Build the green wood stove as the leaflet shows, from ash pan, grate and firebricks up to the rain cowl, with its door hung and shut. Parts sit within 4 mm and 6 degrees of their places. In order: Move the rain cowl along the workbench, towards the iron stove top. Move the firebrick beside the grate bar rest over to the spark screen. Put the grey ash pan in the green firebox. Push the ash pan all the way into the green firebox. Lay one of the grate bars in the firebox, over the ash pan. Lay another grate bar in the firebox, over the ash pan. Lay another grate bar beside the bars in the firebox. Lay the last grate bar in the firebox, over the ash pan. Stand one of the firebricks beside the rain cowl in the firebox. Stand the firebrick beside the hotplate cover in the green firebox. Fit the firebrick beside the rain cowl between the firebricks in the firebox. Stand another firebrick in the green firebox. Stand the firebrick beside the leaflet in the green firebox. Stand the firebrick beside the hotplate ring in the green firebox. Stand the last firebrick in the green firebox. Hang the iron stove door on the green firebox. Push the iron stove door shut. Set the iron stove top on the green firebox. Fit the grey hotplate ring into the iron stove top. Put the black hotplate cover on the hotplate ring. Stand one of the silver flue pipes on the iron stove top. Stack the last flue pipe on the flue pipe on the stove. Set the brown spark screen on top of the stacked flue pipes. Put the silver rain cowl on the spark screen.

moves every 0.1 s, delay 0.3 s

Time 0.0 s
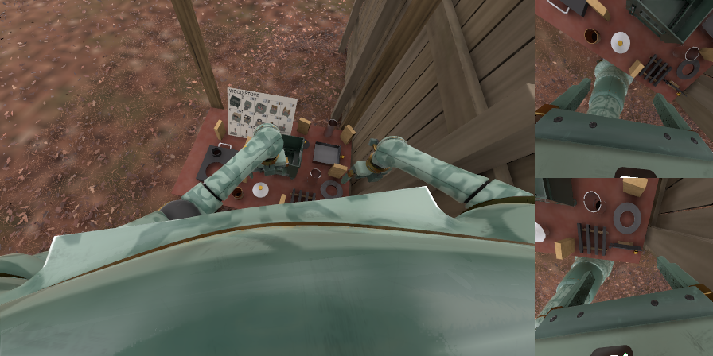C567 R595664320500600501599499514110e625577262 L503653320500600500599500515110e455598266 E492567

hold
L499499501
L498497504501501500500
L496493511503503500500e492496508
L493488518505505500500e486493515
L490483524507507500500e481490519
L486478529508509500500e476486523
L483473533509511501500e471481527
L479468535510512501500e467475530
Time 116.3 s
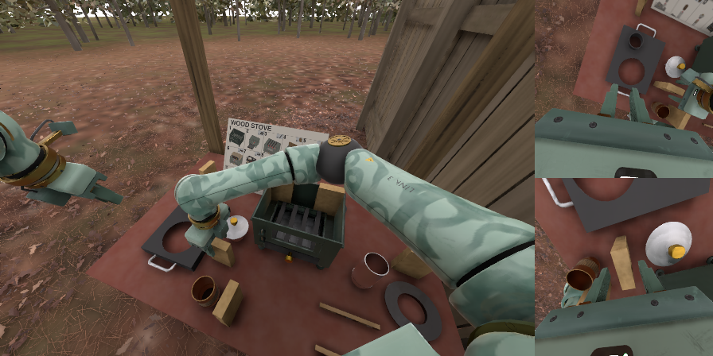C543 R468620310500600501538499593050e538550318 L415577314507594534598500481021e376547236 E483543

R500499499500500500490
R500499500500500500490
hold
hold
hold
hold
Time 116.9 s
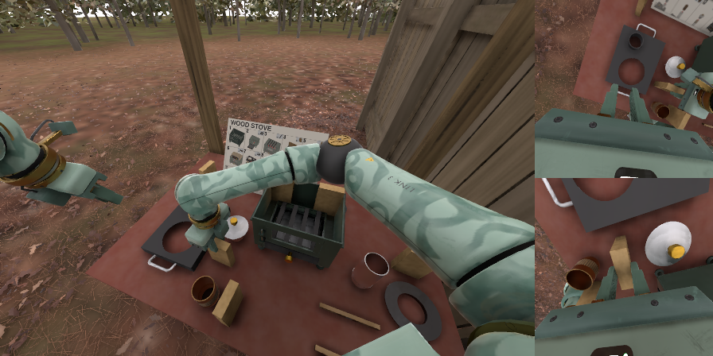C543 R468620310500600500537500593025e538550318 L415577314507594534598500481021e376547236 E483543

R500488499
R500475500
R500461500
R500451500
R500445500
R500442500
R501442500
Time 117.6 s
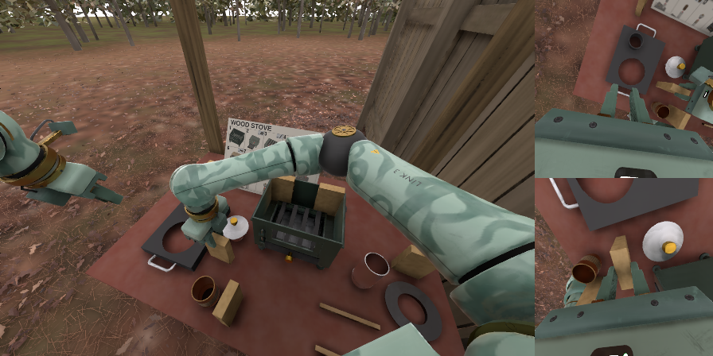C543 R468611310500600500538500593025e539544318 L415577313507594534598500481021e376547236 E483543

R502441501
R509444505
R517446510
R529456517
R538467522501499500500
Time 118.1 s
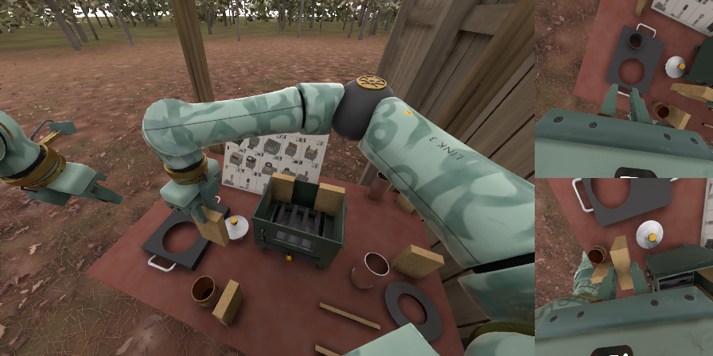C543 R468582310500600500537500593025e540524318 L415577314507594534598500481021e376547236 E483543

R545479526e544496504
R548487527500499500500
R550493528500499500500
R550495528500498500500
R551495528
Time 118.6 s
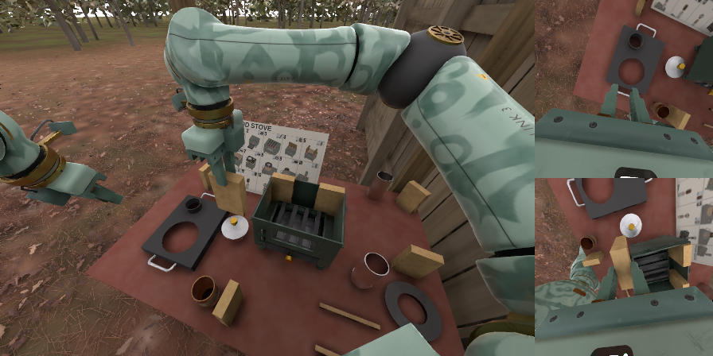C543 R484562320499600501537499593025e557513318 L415577313507594534598500481021e376547236 E483543

R550495528500499500500
R550495528500499500500
R550496528
R549499528500499500500
R545504525
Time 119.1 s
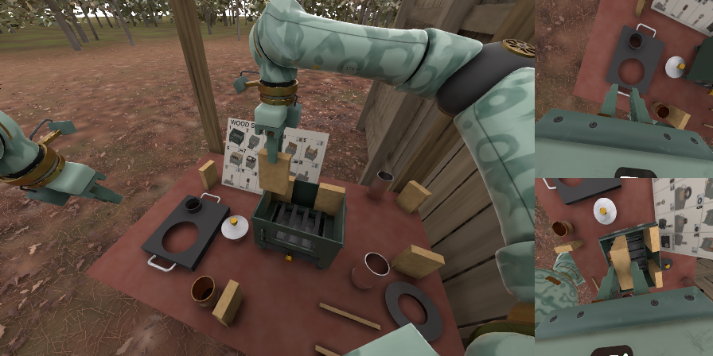C543 R510559335499600501534500594025e580516317 L415577313507594534598500481021e376547236 E483543

R531512517501499500500
R515518507
R504513501
hold
hold
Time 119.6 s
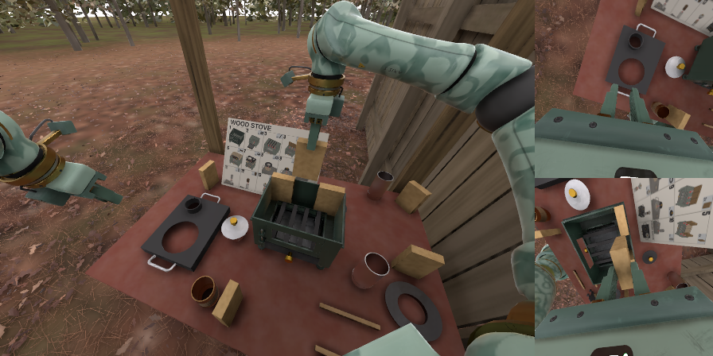C543 R533562349498600501533499595025e596522313 L415577313507594534598500481021e375547236 E483543

hold
R501505500499499499500
R501512500499498499500
R501516500
R501518499
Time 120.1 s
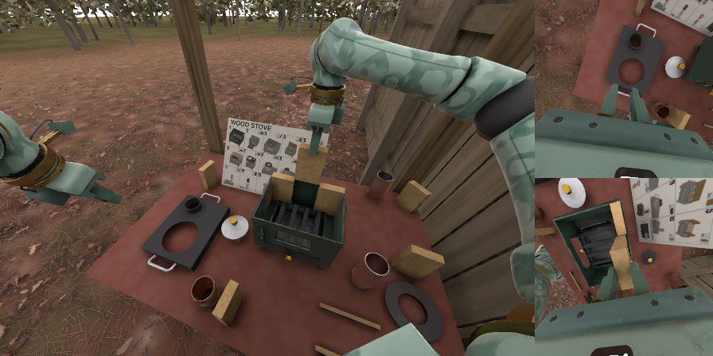C543 R534565349499600501532499595025e597524313 L415577313507594534598500481021e376547236 E483543

R501522499
R500526500501499500500
R501531500e503522500
R501534500501500499500
R501529500
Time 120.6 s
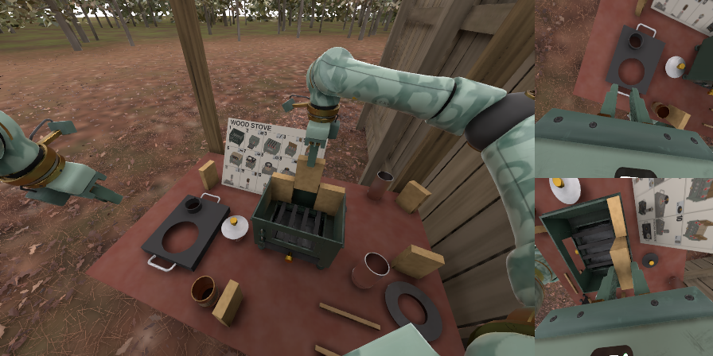C543 R535577350500600501531499595025e597530314 L415577313507594534598500481021e376547236 E483543

R501522500
R501517500
R501514500
R500513500
R500511500500500500500
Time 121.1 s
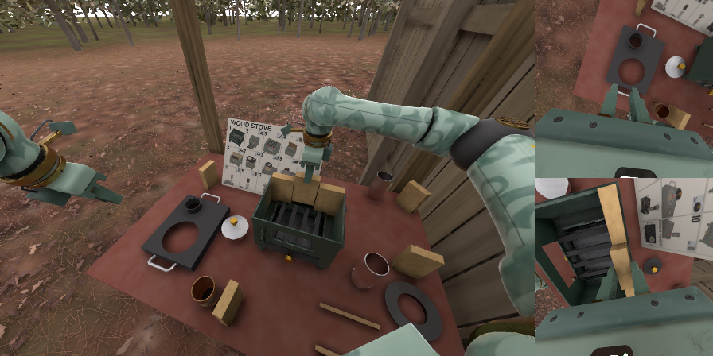C543 R535593350500600502530498595025e598540314 L415577313507594534598500481021e376547236 E483543

R501506499
R501501499
hold
hold
R500500499500500500514
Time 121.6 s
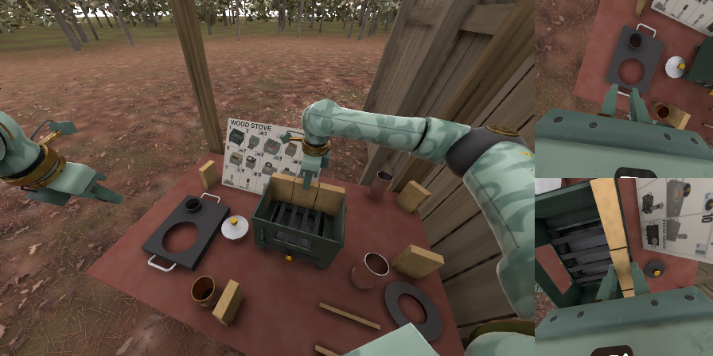C543 R535598350500600502530499595025e598543314 L415577313507594534598500481021e376547236 E483543

R500497499500500500511
R500488499
R502476500500501500503
R509469501501506500500
R519470502501512500509
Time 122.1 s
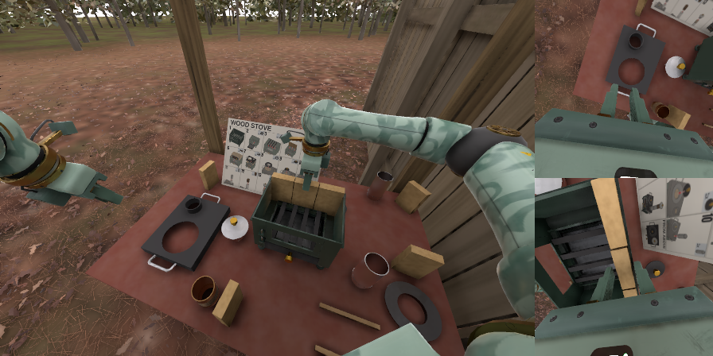C543 R535598350500600501530499595036e598543314 L415577313507594534598500481021e376547236 E483543

R533484504501521501500
R544499506502528502505
R550507507502532502500
R550508506502532501506
R549508506502532501500
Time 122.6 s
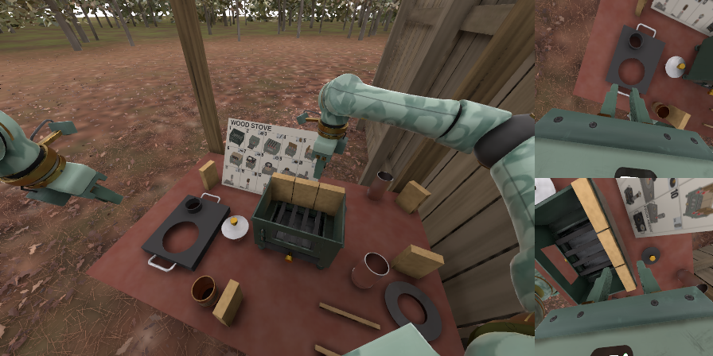C543 R545586352499600503552497586050e604537311 L415577314507594534598500481021e376547236 E483543

R549507507503532501506
R550507507503532501500
R550508506502532501506
R550508506502532500500
R550508506503532500505
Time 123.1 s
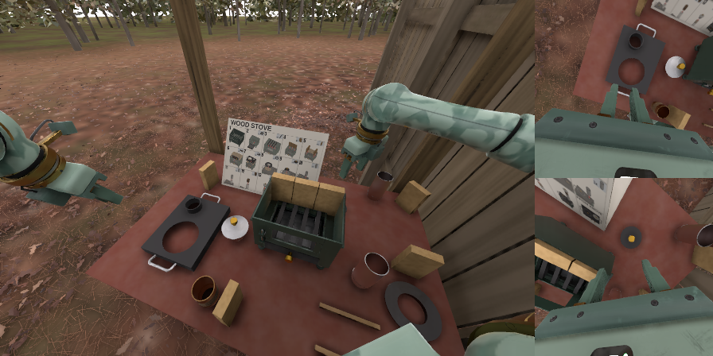C543 R572590356499600508591497541062e619538298 L415577313507594534598500481021e376547236 E483543

R550507506503531500500
R551507507503531499506
R550508507503532498500
R550508506503532498506
R551507506503532498500
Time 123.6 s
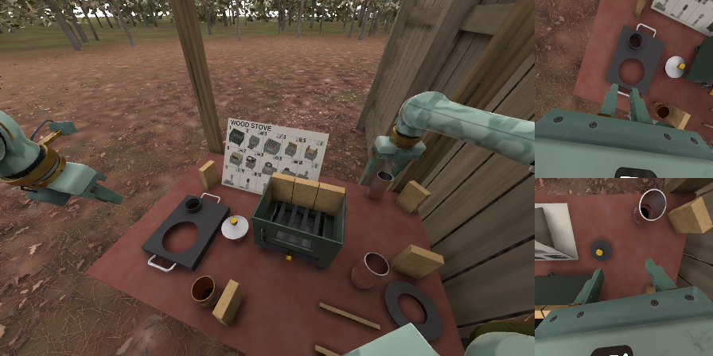C543 R599595360504599511599498483079e627539289 L415577314507594534598500481021e376547236 E483543

R551507505503532498506
R550507506503532497500
R549508506503531497505
R548512506503530497500
R544516505502528498500
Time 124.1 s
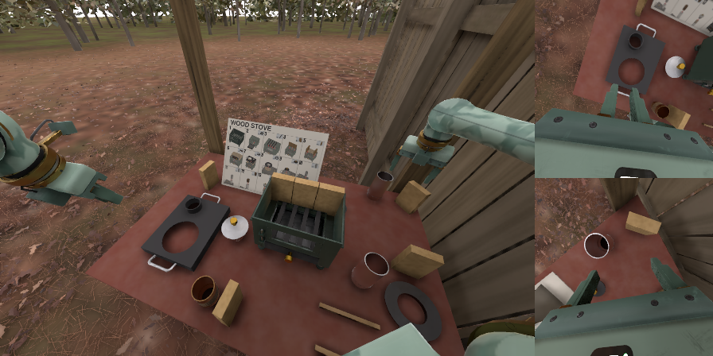C543 R626599363513599511572498430091e629540286 L415577313507594534598500481021e376547236 E483543

R528520503501518499500
R512521501501508499500e495504506
R503513500e498500502
hold
hold
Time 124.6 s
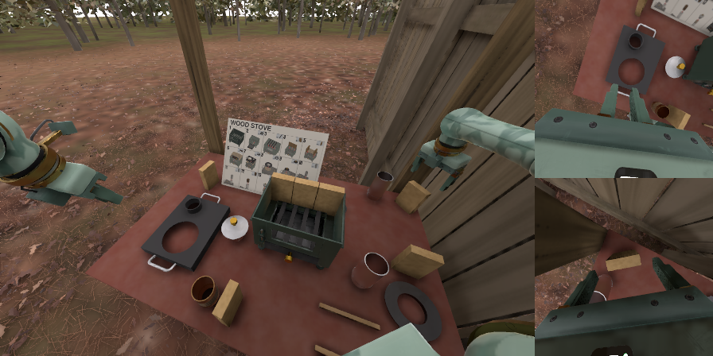C543 R646607365519598506535499406096e625543291 L415577313507594534598500481021e375547236 E483543

hold
hold
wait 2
R499500501
hold
hold
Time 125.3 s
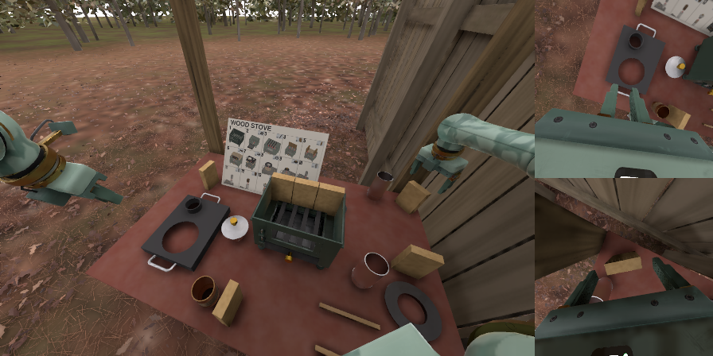C543 R647610366520598506533499406096e625543292 L415577313507594534598500481021e376547236 E483543

hold
R500509500501500500500
R499519501502500501500
R499522500
R500519500
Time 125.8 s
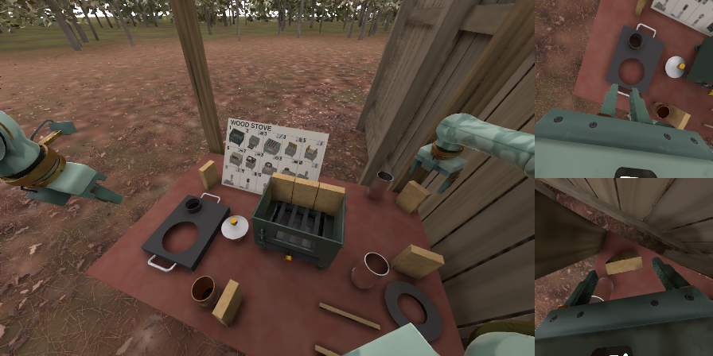C543 R647610366520598506533499406096e625543292 L415577314507594534598500481021e376547236 E483543

R500511499
R499504499
hold
R500499500500500500460
R501499500500500500460
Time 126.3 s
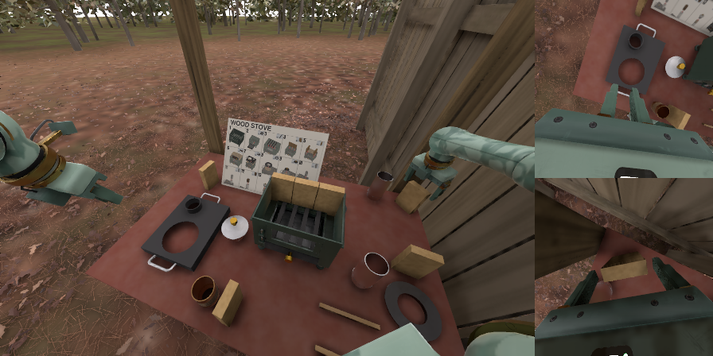C543 R646620366520598508533501406096e623546293 L415577313507594534598500481021e376547236 E483543

R500499500500500500460
R500499500501500500490
R500499500501500500490
R500499500500500500490
hold
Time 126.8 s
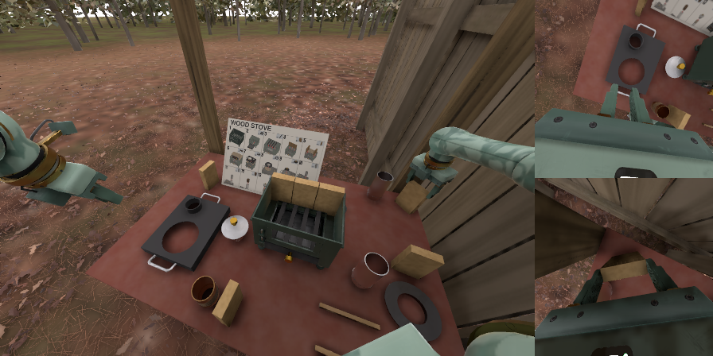C543 R646620366519598508533501406074e623546293 L415577313507594534598500481021e376547236 E483543

hold
hold
hold
R500488500
R499475500
R495462502
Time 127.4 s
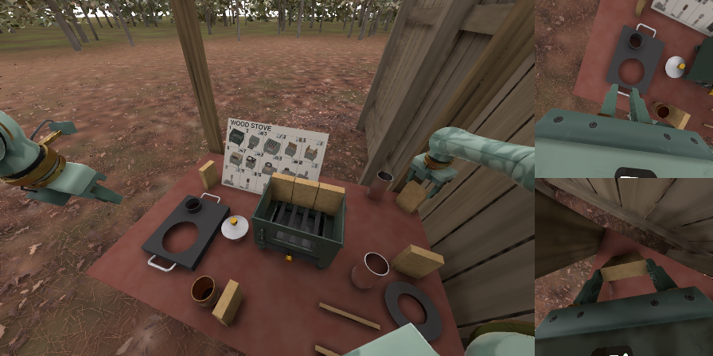C543 R646620366519598508533501406075e623546293 L415577313507594534598500481021e376547236 E483543

R491453504
R488447507
R486445508
R482445508501497500500
R478448506501493500500
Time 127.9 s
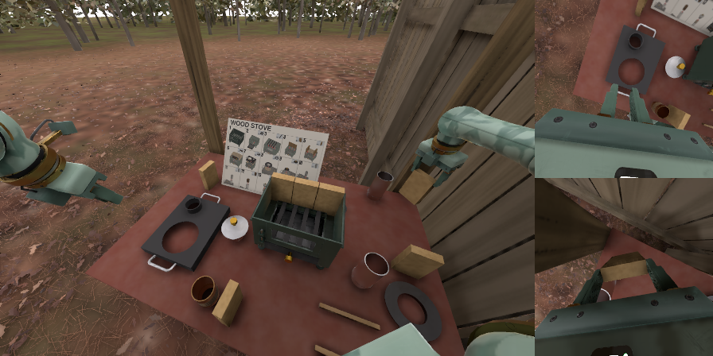C543 R644603367519598507533501406075e625542292 L415577313507594534598500481021e375547236 E483543

R470456501500483500500
R463465497500474500500
R460474494500469500500
R460481492500467501500
R460484491500466501500e506495493
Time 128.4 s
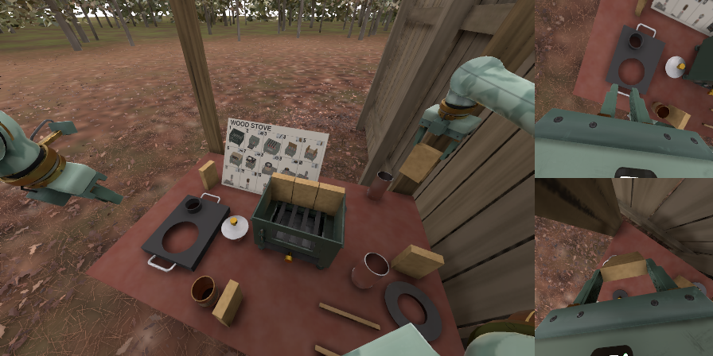C543 R632578370518598511549501413075e624536292 L415577313507594534598500481021e376547236 E483543

R460485491500466501500
R459485491500466500500
R460485491499467500500
R459484491499466501500
R459484491500466501500
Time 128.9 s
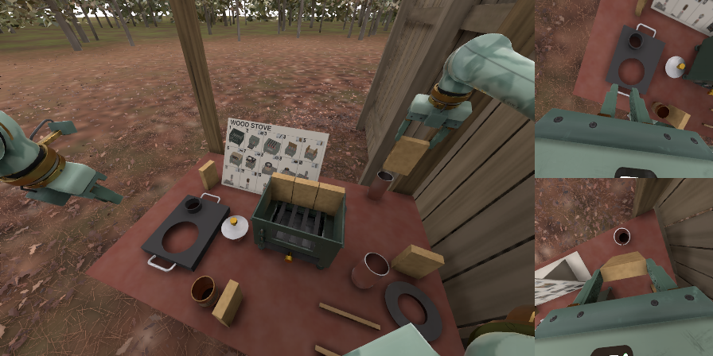C543 R613569366509598519587501451075e627534288 L415577313507594534598500481021e375547236 E483543

R459484490500466501500
R459485489500466500500
R459484490500466500500
R459485489500467500500
R456485487500467501500
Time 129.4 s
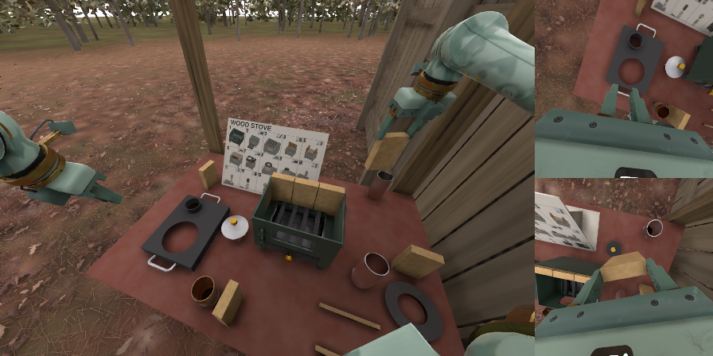C543 R590561361495598520599501516075e626532290 L415577313507594534598500481021e375547236 E483543

R453486484500468501500
R450488481500471500500
R448491478500475500500
R448492477500479501500e481491517
R448493476500482501500e481491516
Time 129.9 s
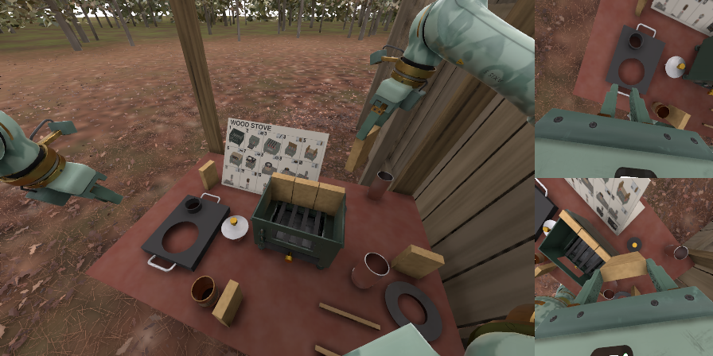C543 R567554354485598514572501569075e621530296 L415577313507594534598500481021e375547236 E483543

R448494475500483500500e477492518
R448495475499482500500e472492520
R449494476499482500500e470490519
R449494476500482501500
R448494476500482501500
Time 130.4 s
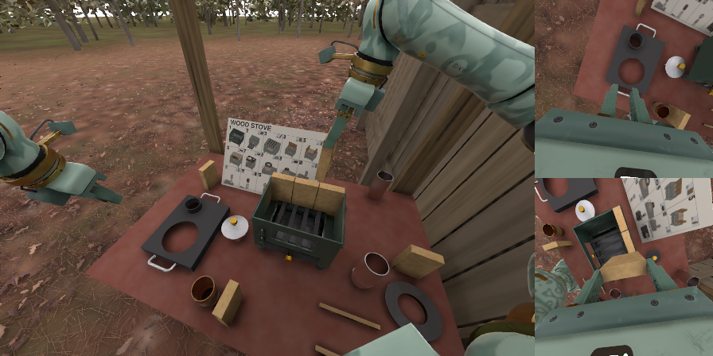C543 R539551341481598508542501591075e610526305 L415577313507594534598500481021e376547236 E483543

R449494476500483500500
R449494476500483500500
R448494476500482501500
R448494476500482501500
R449494476500482501500
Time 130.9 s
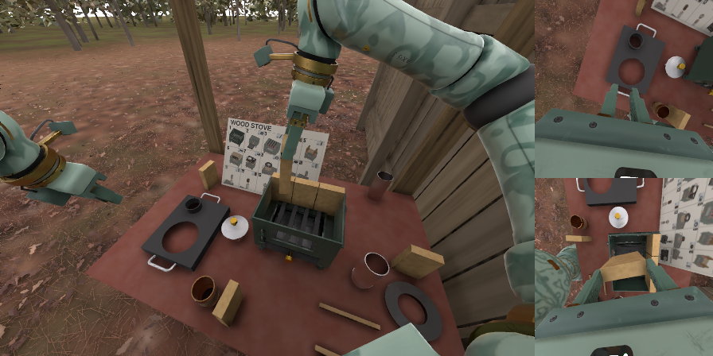C543 R511549329480598501510501599075e591521315 L415577313507594534598500481021e376547236 E483543

R450498476500483501500e450502506
R454503478500485501500
R469512485500490501500
R487517493500495500500
R498513498
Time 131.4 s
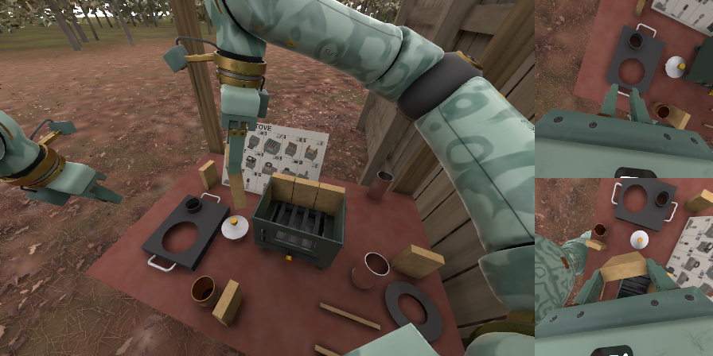C543 R484548316480598494477502597075e566519320 L415577313507594534598500481021e376547236 E483543

hold
hold
hold
hold
hold
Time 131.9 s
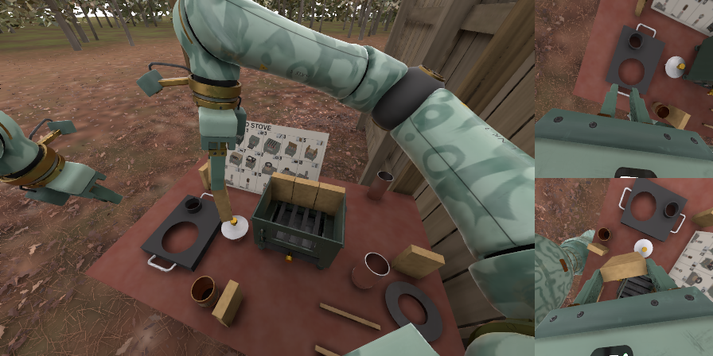C543 R479554313481598492470502595075e557523321 L415577313507594534598500481021e376547236 E483543

R502498499
hold
hold
hold
hold
B501503494
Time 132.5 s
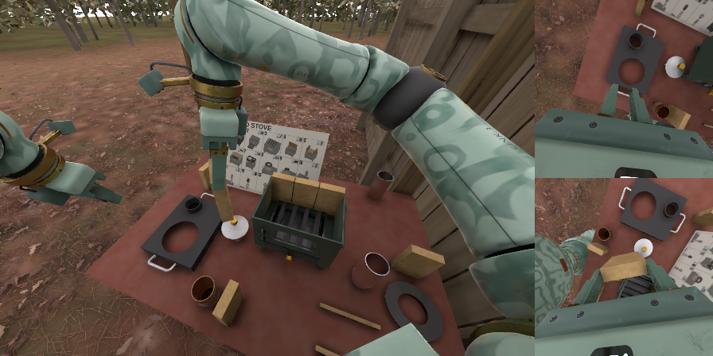C543 R479554313481598492470502595075e558523321 L415577313507594534598500481021e376547236 E483543

B504509482
B506516469
B509522457
B511528446
B513532437
B515535430
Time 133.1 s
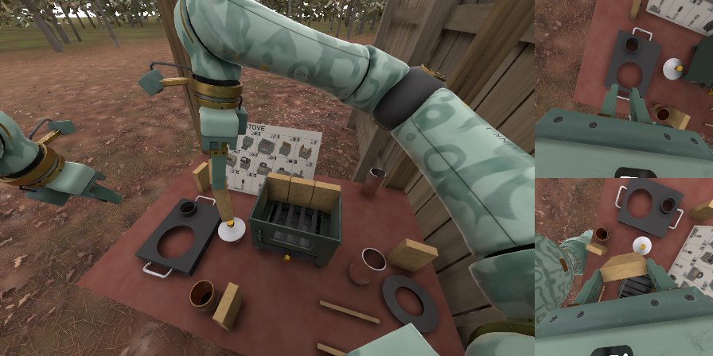C543 R479554313481598492470502596075e557523322 L415577313507594534598500481021e376547234 E483543

B517538425
R500499500 B517539423
B517539423
B516537426
B515535431
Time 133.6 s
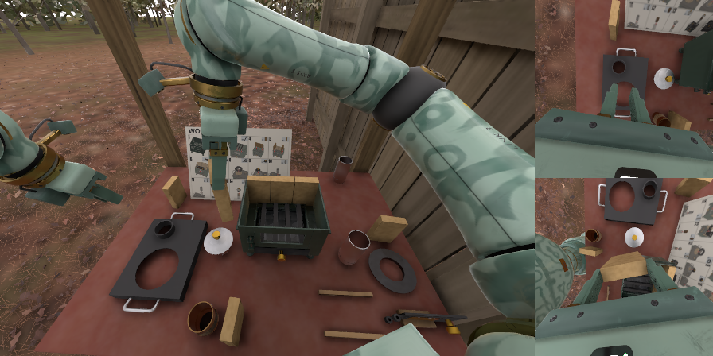C543 R479554313481598492470502596075e557523322 L415577313507594534598500481021e377547232 E483543

B513532438
B511527447
B509521458
B506515471
B503508484
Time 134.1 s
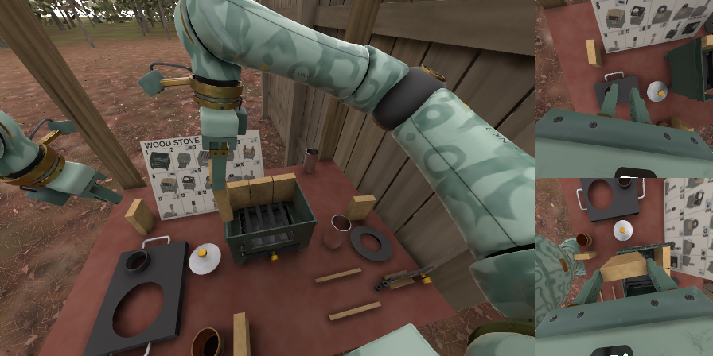C543 R479554313481598492470502596075e558523321 L415577313507594534598500481021e376547236 E483543

hold
hold
hold
hold
R499509500
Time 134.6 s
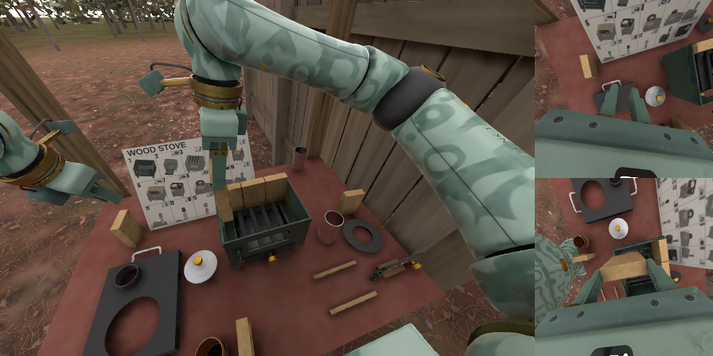C543 R479554313481598492470502596075e558523321 L415577313507594534598500481021e376547236 E483543

R498520500501499501500
R498525501
R499521501501499501500
R500512500501499501500
R500503499
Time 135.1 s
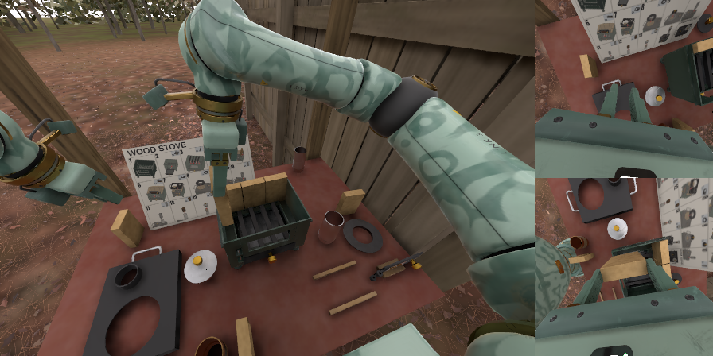C543 R478560313480598493470500595075e558527321 L415577313507594534598500481021e376547236 E483543

hold
hold
R501503496
R501509493500499500500
R501515494
R500518496
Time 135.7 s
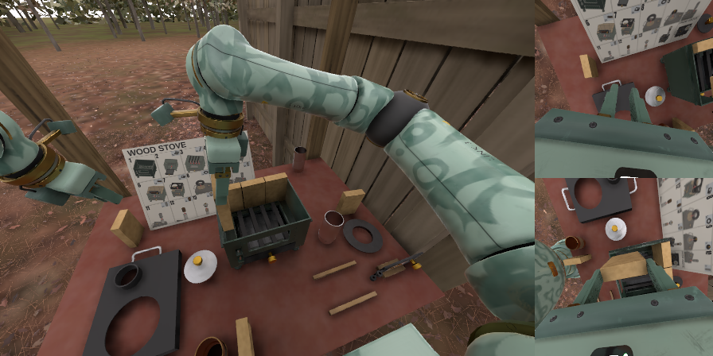C543 R478565314479598494469499595075e558532322 L415577313507594534598500481021e376547236 E483543

R500522498
R500525498499500500500
R500531497498500501500e502529499
R500535497e502533497
R500530498
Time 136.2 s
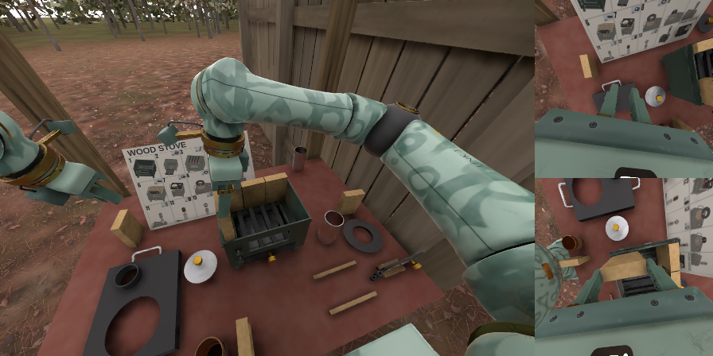C543 R478573312480598494468499595075e559538322 L415577313507594534598500481021e376547236 E483543

R500522497499500500500
R500518497
R500516498
R500514497500500500500
R501512497
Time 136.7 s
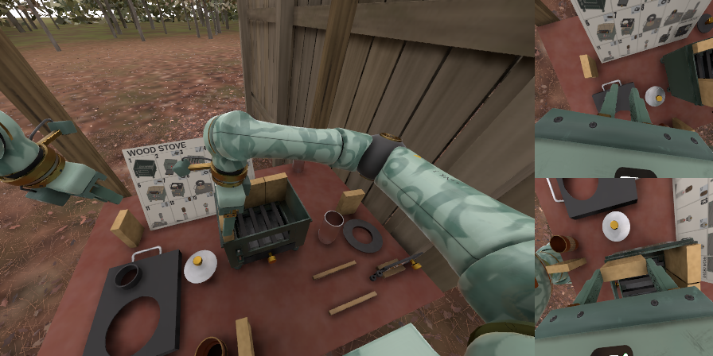C543 R477590311479597493468500595075e560552321 L415577313507594534598500481021e376547236 E483543

R501506498
hold
hold
R501499499499500500514 L494507502501497500504
R502497499500500500510 L486517506501494500511
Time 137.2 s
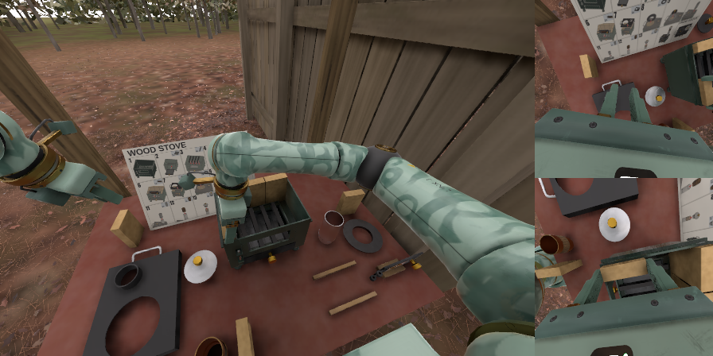C543 R477598311479597493468500595075e560557320 L415577313507594534598500481021e376547236 E483543

R502488500 L477528511502491500500
R505478502499502500500 L471535514503488500507
R518477513500507501500 L468538514503487501500
R533483525500513501500 L467539514503486501507
R542489531500517501500 L468539515503486500500
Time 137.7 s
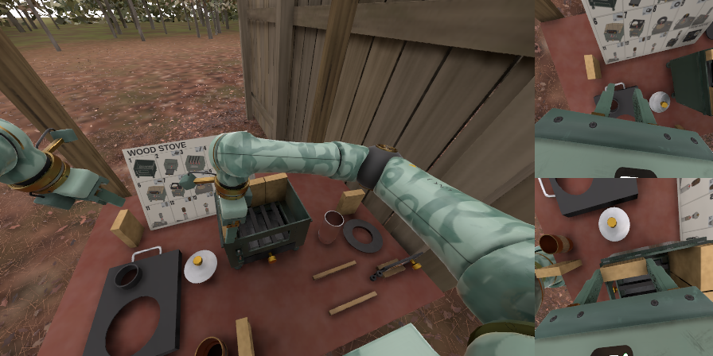C543 R478598311479597494468499595075e561556320 L411582315505594535599500487032e376550235 E483543

R543492532500517502500e544497494 L469537515504487500503
R542492532501517502500e542498491 L475530511503490501500
R542492532501518501500e540496489 L483520507502493501500
R543491533501518501500 L491509504
R543491533500517502500
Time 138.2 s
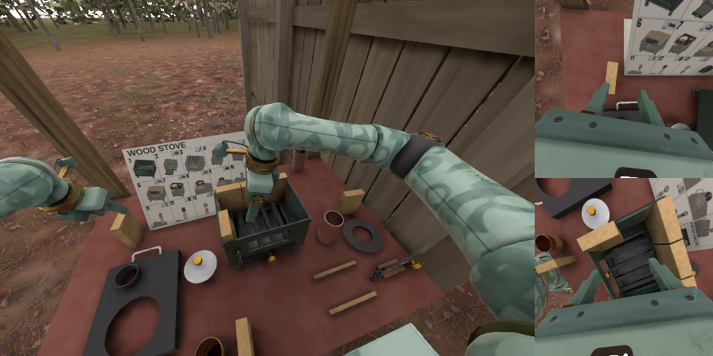C543 R494588324475597499491499600085e578550320 L392604324495592540599500513049e377559233 E483543

R543491532500517502500 L500500500
R543492532501517501500
R542491532501517501500
R543491533501518502500
R543491533501518502500
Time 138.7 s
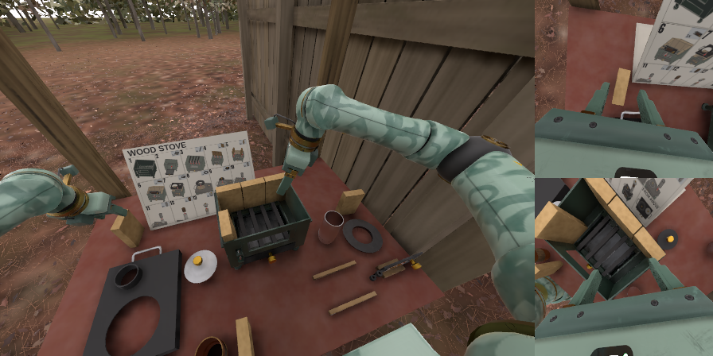C543 R517584342472596508523499597085e598548313 L387610326492591541598500519049e378562233 E483543

R544491533501518502500
R543491532501517501500
R541492530501516501500
R532493525501513501500
R523495517501509501500
